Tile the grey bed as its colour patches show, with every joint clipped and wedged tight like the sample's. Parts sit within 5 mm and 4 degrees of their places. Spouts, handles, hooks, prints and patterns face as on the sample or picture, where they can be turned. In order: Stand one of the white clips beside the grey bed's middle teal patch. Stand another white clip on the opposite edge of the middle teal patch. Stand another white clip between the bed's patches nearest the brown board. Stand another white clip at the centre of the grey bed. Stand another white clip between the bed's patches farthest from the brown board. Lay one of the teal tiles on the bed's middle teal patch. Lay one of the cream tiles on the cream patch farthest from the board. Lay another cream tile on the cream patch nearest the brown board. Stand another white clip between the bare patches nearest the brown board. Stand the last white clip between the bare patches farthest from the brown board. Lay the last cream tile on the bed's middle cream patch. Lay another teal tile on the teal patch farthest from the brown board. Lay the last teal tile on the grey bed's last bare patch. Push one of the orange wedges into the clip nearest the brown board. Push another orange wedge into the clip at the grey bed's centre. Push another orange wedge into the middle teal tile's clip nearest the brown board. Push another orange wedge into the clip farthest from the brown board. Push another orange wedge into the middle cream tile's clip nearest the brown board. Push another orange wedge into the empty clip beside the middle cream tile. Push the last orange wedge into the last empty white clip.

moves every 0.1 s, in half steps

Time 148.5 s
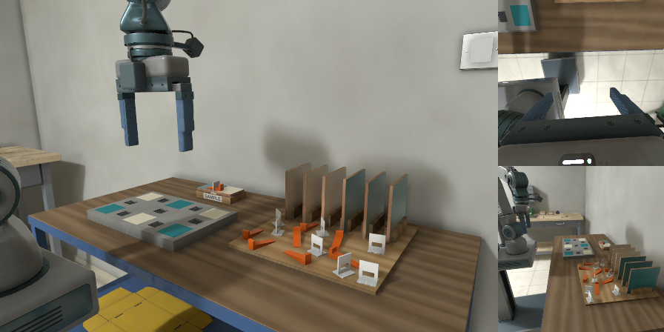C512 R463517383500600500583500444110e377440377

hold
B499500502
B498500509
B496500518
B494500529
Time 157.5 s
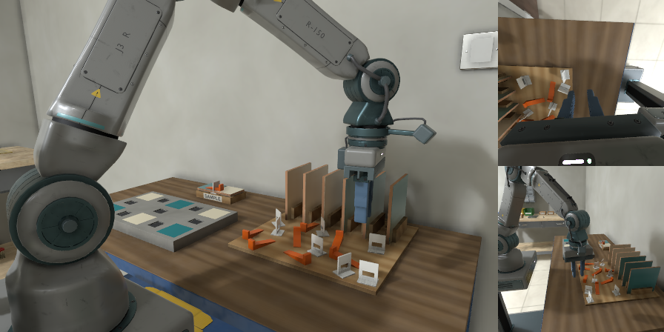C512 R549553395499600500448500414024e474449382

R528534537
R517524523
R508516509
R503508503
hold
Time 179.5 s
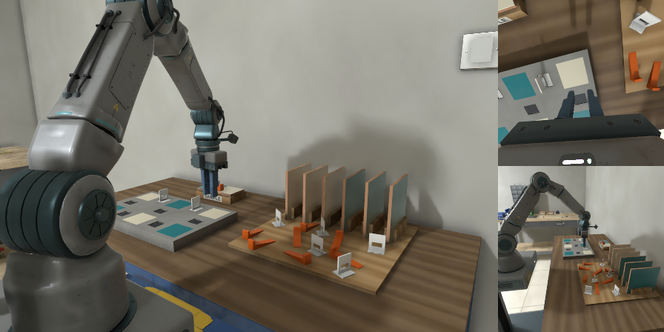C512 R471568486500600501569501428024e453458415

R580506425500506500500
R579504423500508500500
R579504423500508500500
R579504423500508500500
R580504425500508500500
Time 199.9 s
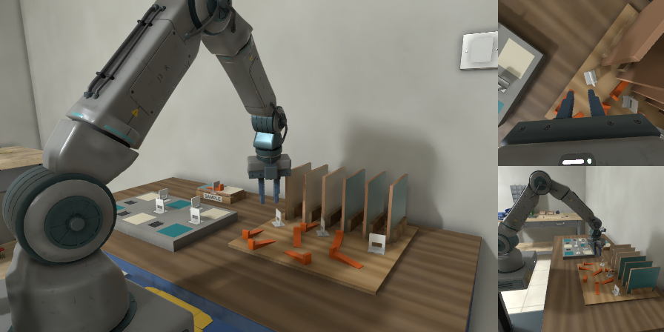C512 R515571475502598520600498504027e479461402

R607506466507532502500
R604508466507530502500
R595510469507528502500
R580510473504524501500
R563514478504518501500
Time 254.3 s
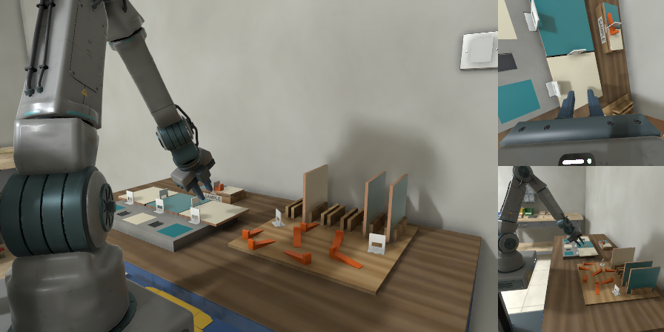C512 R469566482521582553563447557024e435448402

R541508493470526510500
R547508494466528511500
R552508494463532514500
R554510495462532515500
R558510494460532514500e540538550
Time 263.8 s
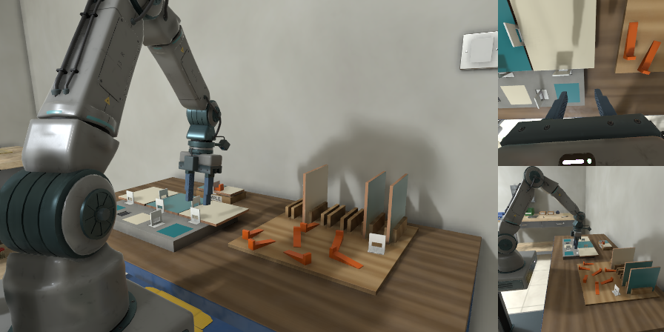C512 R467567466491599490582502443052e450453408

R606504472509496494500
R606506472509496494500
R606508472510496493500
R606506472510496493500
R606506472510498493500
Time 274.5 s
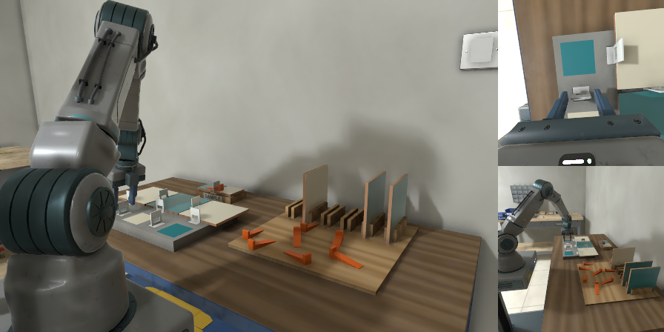C512 R402579499479597515561500579050e440467427

hold
R500498500
R500490500
R500476500
R504452499500502500500
R516436499500506500480
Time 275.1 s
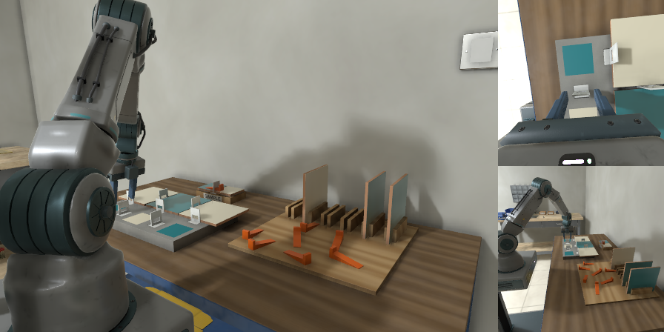C512 R403572499479597516561500579050e441464425

R544436496497514500500
R575448497494524500500
R596462496494530500500
R605474493494532500500
R609480491493534498500e520486475
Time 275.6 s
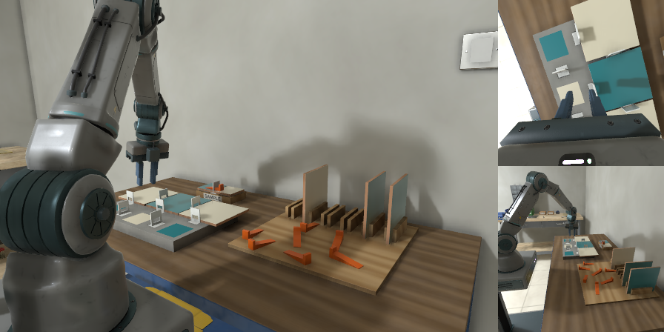C512 R425561498483597516578503562030e446458416

R610484493493534498500e517490480
R609482494493534498500
R610482493493534498500
R610484493493536498500
R608484493494536500500
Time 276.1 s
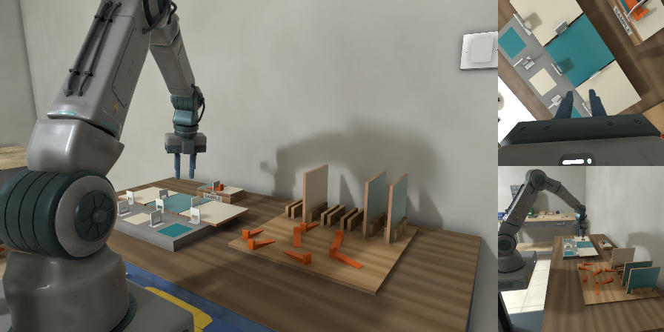C512 R454556496489598514594506533030e452456411

R609482491494534500500
R609482491493534498500
R609484491493534498500
R608484493494534497500
R610482493494534497500
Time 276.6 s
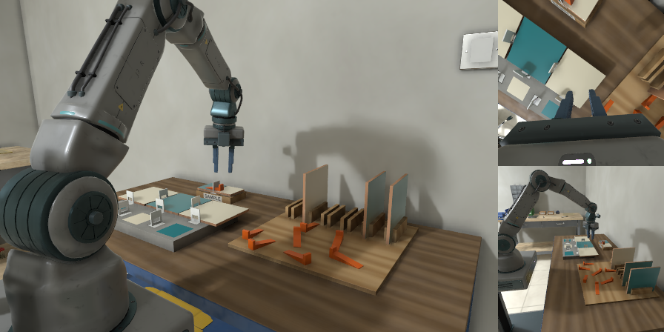C512 R483552494494599511600506502030e459457411

R609482491493534498500
R609484491493534498500
R608484493493534498500
R606482491493536498500
R608482493493536498500
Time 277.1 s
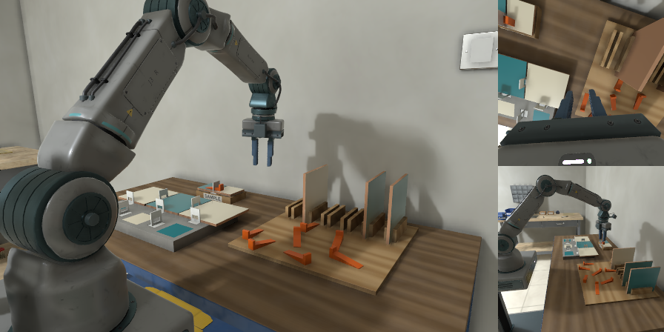C512 R511547491497600506595504470030e468464415

R608482493496534499500
R606484491496534499500
R599488493494532497500
R589494494493528498500
R571504495496522499500
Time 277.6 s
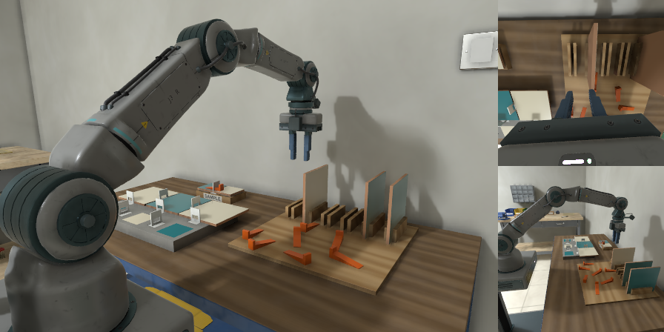C512 R537544489499600501583501444030e481477421

R554510495497516500500
R533514496499510499500
R516514499
R503508500500502500500
R500502500
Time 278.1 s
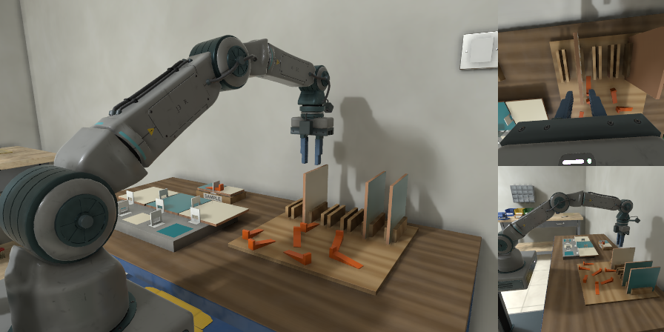C512 R543547489499600500579501438030e486484423

hold
hold
hold
R499508499
R497518497501500499500
R497528500
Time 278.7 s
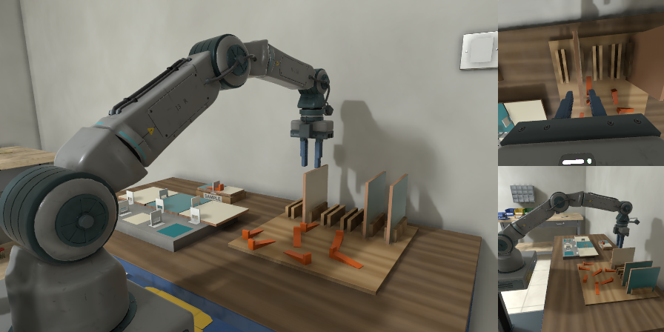C512 R543550489500600501579500438030e486483423

R497532500
R500536500
R501532499
R500524500
R500518500
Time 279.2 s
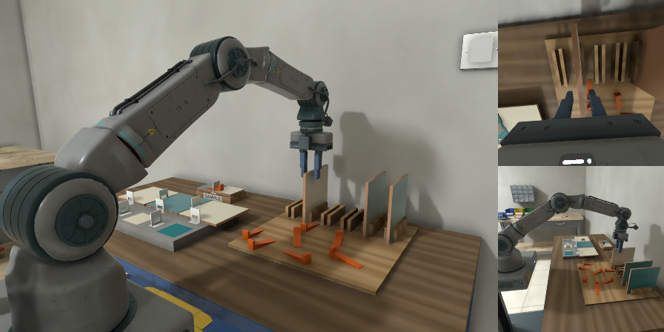C512 R543558489500600501579500438030e486484423

hold
hold
R500500500500502500470
hold
hold
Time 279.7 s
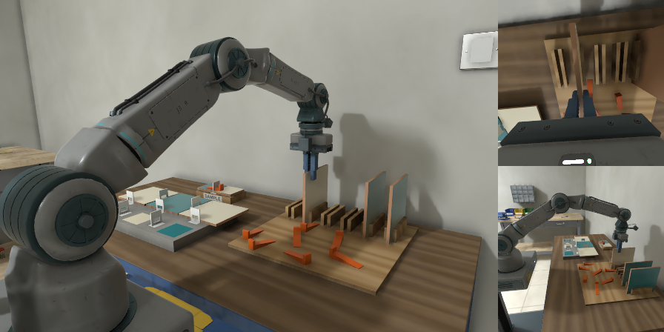C512 R543558489500600501578500438008e486484423

hold
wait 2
R500490500
R500480500
R499458499
R497442494
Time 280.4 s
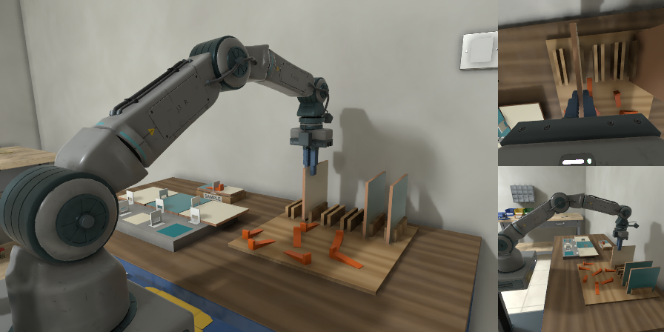C512 R543553488500600500578500438008e486484423

R486434480
R471440464501498499500
R448460453502494493500
R429482450502488484500
R414500458502480476500
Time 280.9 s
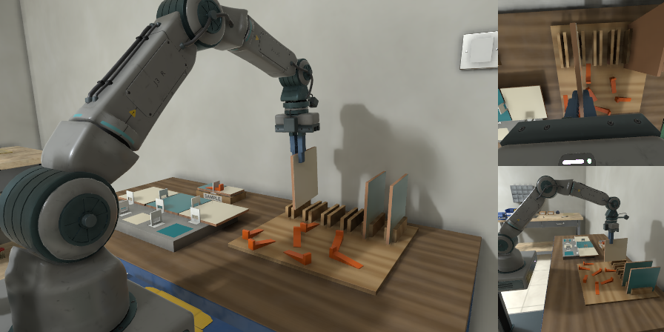C512 R531544478508600501582495443008e474466413

R408506469502474470500
R408510480502470467500
R408512486502468467500
R407514490502468465500
R408514492502468465500
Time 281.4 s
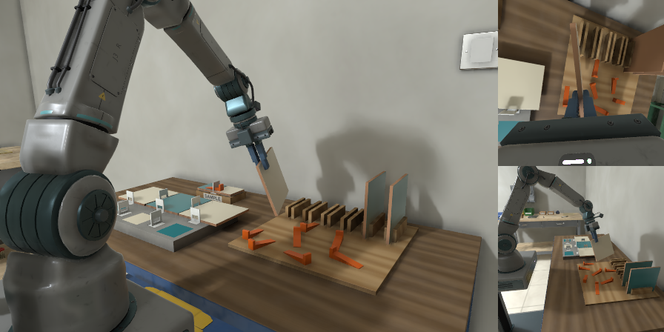C512 R506547474537592509589468467008e451450402

R407512493502468465500
R407512493503468463500
R404512493503468463500
R404512493502468462500
R405510495502468462500
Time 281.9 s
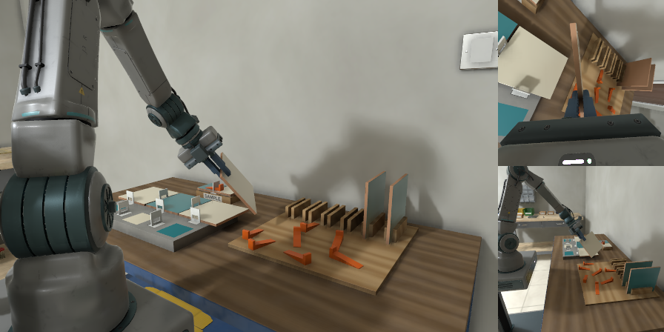C512 R481551472561575526579439491008e432446396

R405510495502468462500
R404510496503468463500
R404510496503468463500
R404510496503468463500
R401510496503468463500
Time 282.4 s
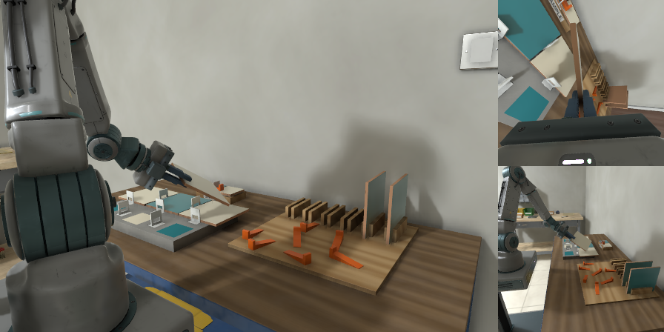C512 R456554471572551547554416510008e416449397

R401510496503468463500
R400512494502468462500e418536516
R400512494502468462500e412540513
R402512495503468463500e415544510
R414514495503472469500e424548508
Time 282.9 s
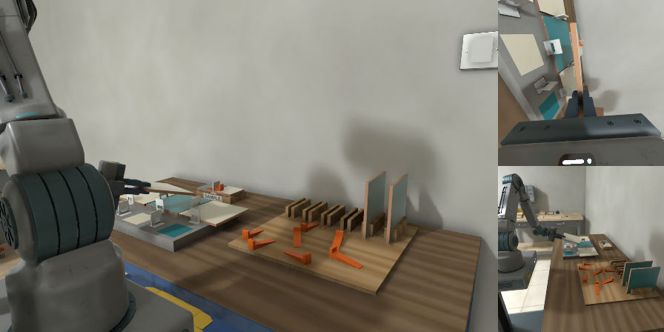C512 R429558470567527569519404519008e396458401

R424520496503476472500
R441524496503482477500
R458528497502488484500
R479524498502494493500
R492516500503498497500
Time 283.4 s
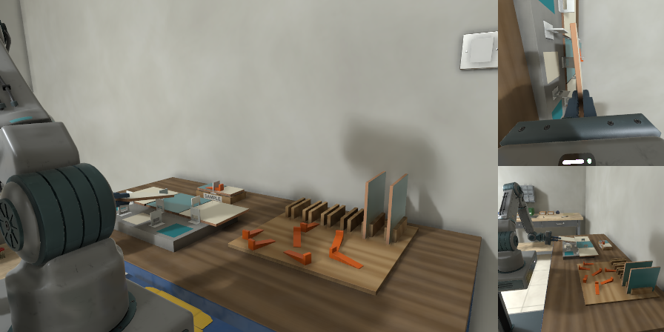C512 R417565469562517577502402520008e382469403

hold
hold
R501498499
hold
hold
R501498499504498499500
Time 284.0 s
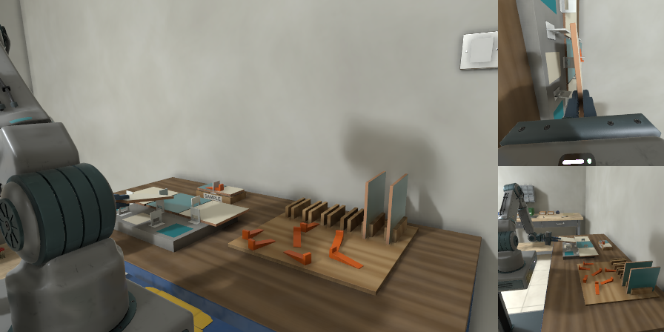C512 R417565469562517577502402520008e381470404

hold
R500498500
hold
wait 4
R501496499
hold
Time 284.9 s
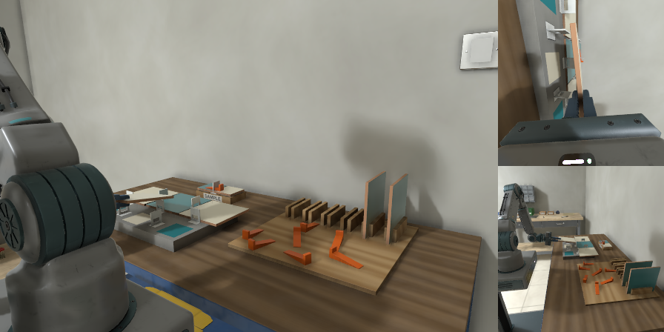C512 R417565469561516578501402519008e380470404

hold
hold
R500500500
R501502501
R501504504
R501506504
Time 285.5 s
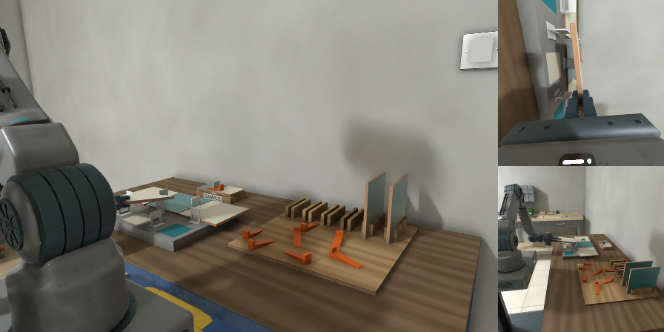C512 R418566470561516578501402519008e380471405

R501508504
R500508503
R501508501
R501508501
R501508501
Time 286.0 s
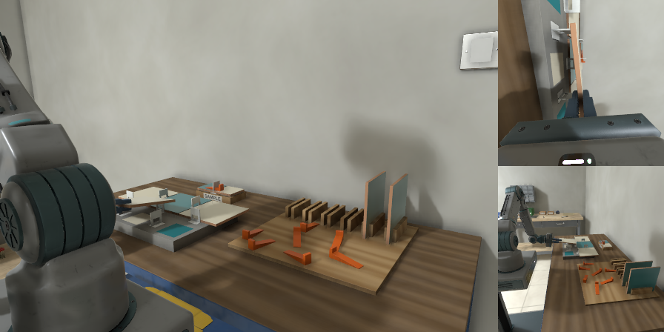C512 R418569471561516578501402519008e379474407

R497508503
R496508501
R496506501
R497506503
R499508501
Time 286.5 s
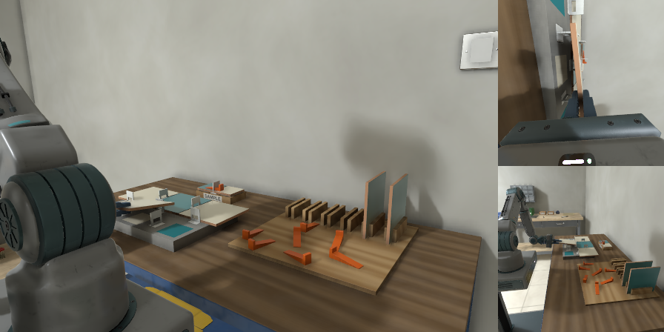C512 R417571471561516578501402519008e377476408

R500510500
R500508500
R500506500504500501500
R500506500506500503500
R501506499506500503500
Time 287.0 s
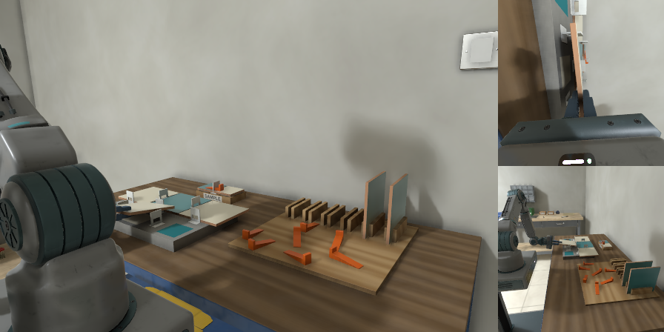C512 R417574471561515578503402517008e376479409

R501506499506500506500
R503508500507500507500
R503508500506500506500
R501508499507500504500
R503506497507500504500
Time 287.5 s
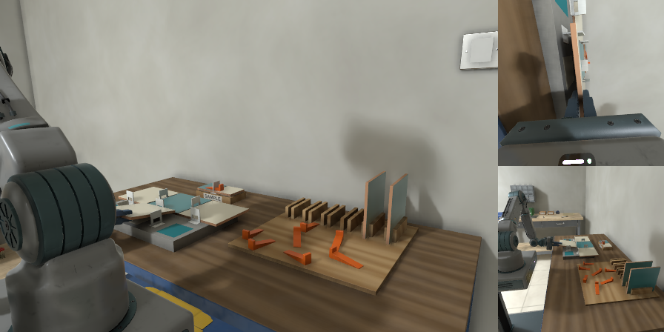C512 R417577471560516578508401513008e375481411

R501506499506500503500
R503504500
R501504501
R503504503
R503504503
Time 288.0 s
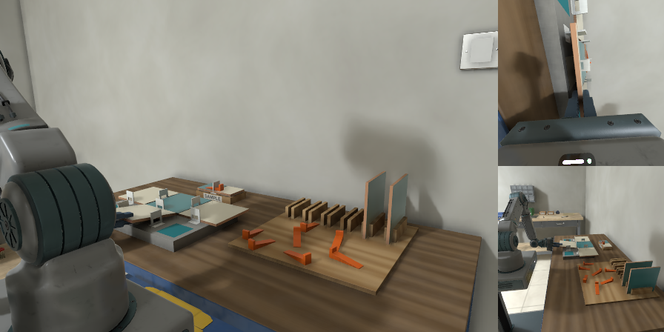C512 R418579472560516579509401512008e375483412

hold
hold
hold
R500498500500500500540
R500498500500500500540
R501500499501500501538
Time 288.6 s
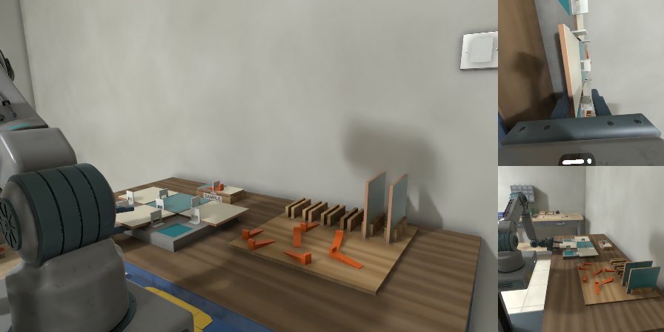C512 R418579472560516579510401513040e375483412

hold
hold
hold
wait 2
R493498493
R485498481
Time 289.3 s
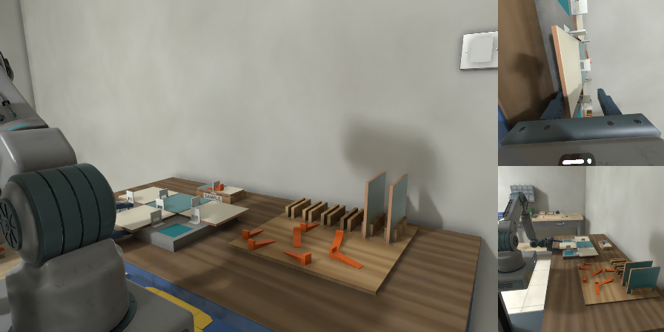C512 R417579471560516579510401512063e374483412

R478496471
R478492466500500500467
R493478470498504507500
R517466478500512514500e529448478
R550468488500520525500e551438486
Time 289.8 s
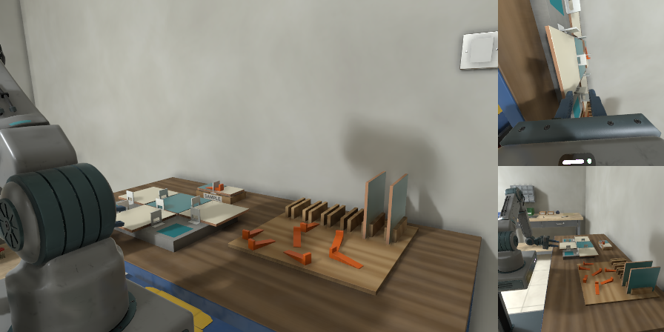C512 R416573463562520575518402512030e376476407

R571478495500526534500
R582484498498530538500
R585486498498532541500
R586488500498532541500
R586490500498532541500
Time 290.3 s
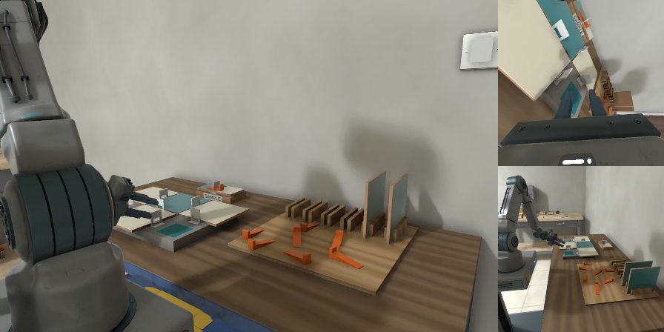C512 R438570463569545556553415503030e397460406

R588488501498530541500
R591486498498530541500
R595486494500530540500
R598486494500530540500
R602484493500530540500
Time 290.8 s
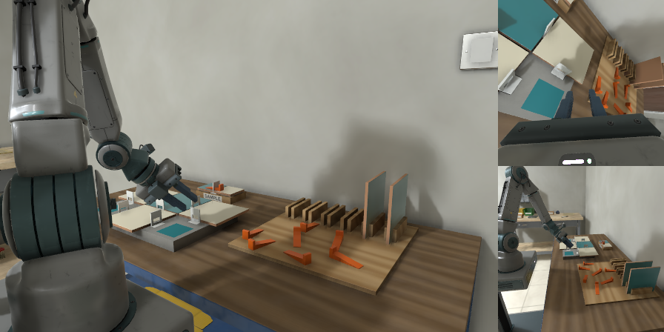C512 R463566462561570537579440485030e421449399

R603482494498530538500
R603482494498528535500
R600482497500526534500
R600482497500524531500
R600480497498522530500e565500495
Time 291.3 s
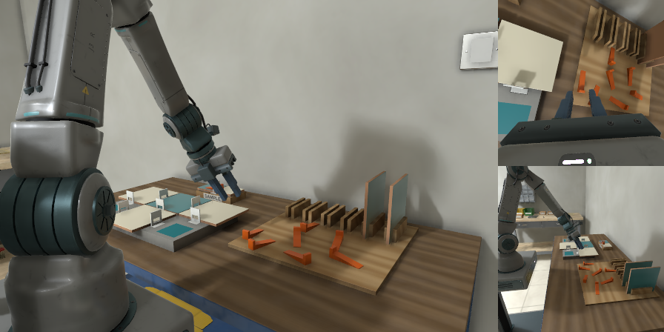C512 R490561461543587524587467464030e439445393

R602480498498520527500
R602480498500518525500
R603480497498516524500
R605480498498516521500
R605480501500514520500
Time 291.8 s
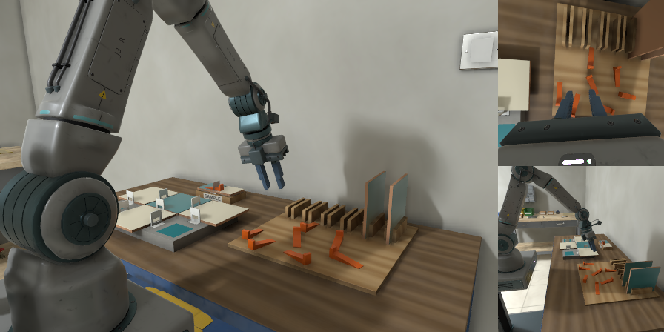C512 R518556461526595517586485450030e458448394

R605480501500514517500
R606478500500512514500
R605478501498510513500
R605478501500508511500
R606478503501508510500
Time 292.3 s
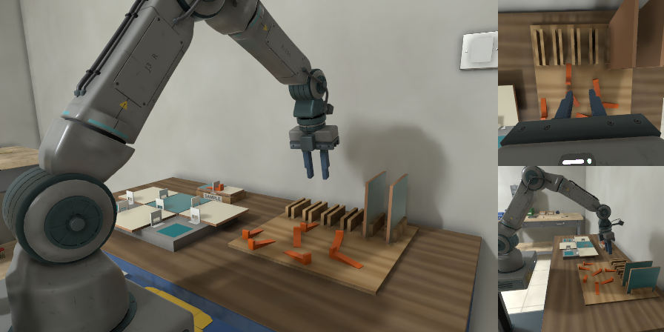C512 R546550461515598515582496442030e476456397

R606478503500506508500
R606478503500506506500
R600482503500504503500
R592486503500504503500
R575496502
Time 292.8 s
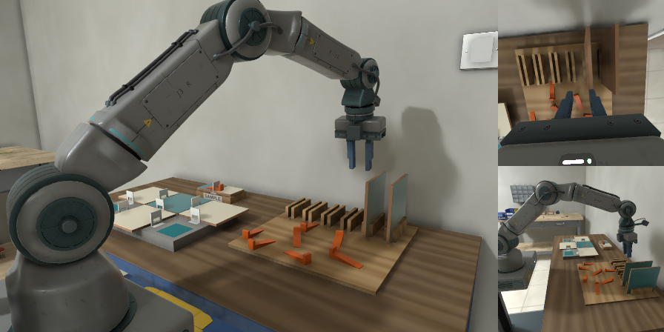C512 R572545462510598514579500439030e494472402

R558506502501502501500
R535512502
R517514500500500500500
R504510501
hold
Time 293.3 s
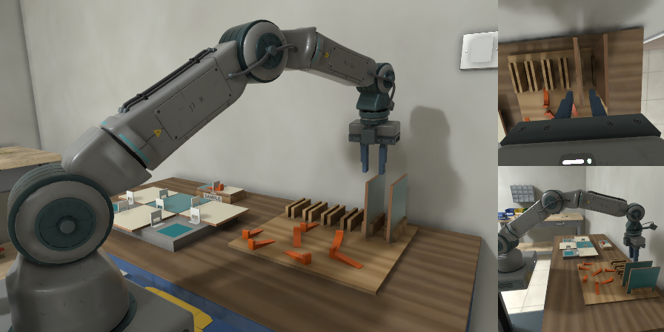C512 R578548462510599514579501439030e501481403

hold
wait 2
R500506503
R499514504499500499500
R499524504
R499530504
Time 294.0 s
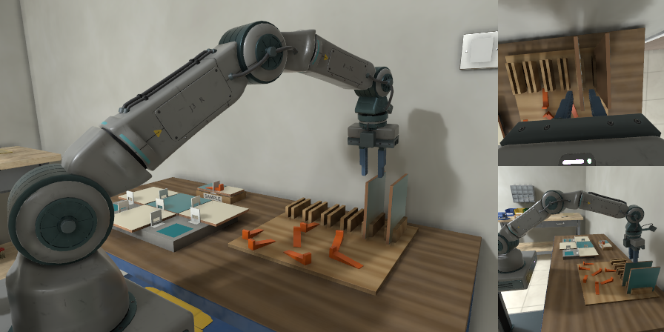C512 R578550463510599513579500438030e501481404

R500532503501502499500
R500530500
R500522500
R500514500
R500508500
